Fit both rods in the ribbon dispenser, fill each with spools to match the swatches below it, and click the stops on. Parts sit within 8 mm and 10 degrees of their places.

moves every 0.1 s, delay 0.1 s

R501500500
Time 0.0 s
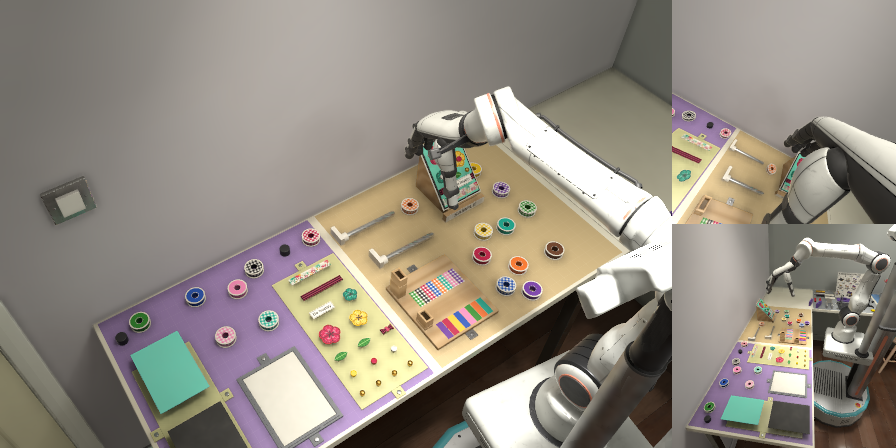C550 R549748495500600500457500590136t521485675i530648677m506649678r482650673l460647646e631697388

Ri499500500m500498500
Ri497500500m500473498r500485502l500497502
Ri494500500m501437479r501441491l502469509
Ri493500499m502423446r502416458l509424494
Rm503445439r503430424l511414454
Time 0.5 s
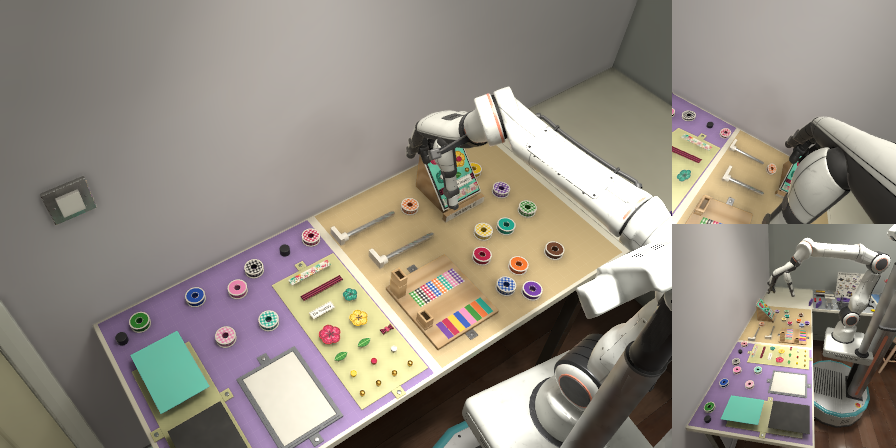C550 R549748495500600500457500590118t521485675i525648677m506600666r483608670l462626654e631697388

Rm502477457r501468434l506445436
Rm501495483r501494466l501486451
Rm500498491r501500492l499502478
Ri499501500m500500493r501500497l501501492
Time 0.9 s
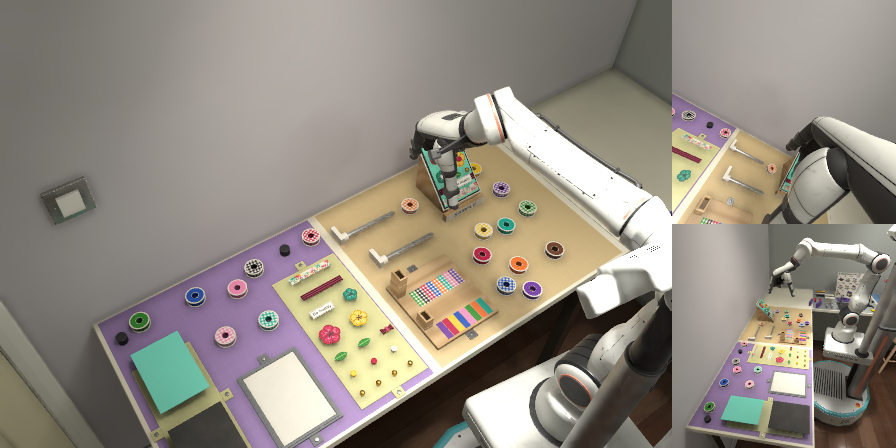C550 R549748495500600500457500590097t521484675i522643678m509562611r485556596l469555591e631697388

R500506502499500502500t500506501i500496500l501500496
R498518504498499505500t500511501i500490500l501500498
R496530506496499508500t500513501i500488500
R494539508496499509500t500513500i500489500
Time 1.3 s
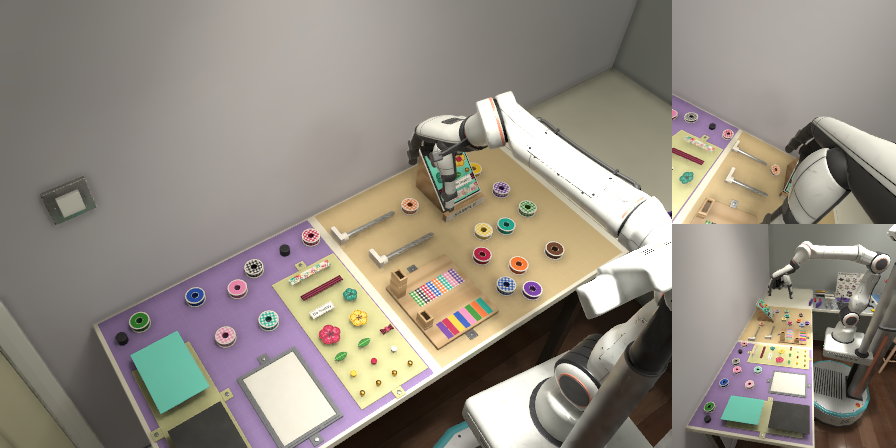C550 R548753496496600498456500590084t522493676i522635678m509562605r486556594l469555585e630697388

R492546510496499509500t500512500i500488500
R491551510496499510500t500512500i500488500
R491554510496499510500t500513500i500489500
R491553509496499510500t500512500i500488500
